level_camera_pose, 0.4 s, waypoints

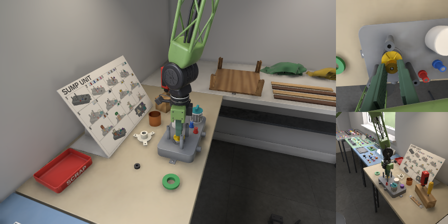R 35 469 590, 0 100 0, 17 0 99, 21. Camera 546, -1 53 85, 100 2 0
R509617397500600500517500599021

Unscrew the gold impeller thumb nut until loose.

R509617397500600500454500589011
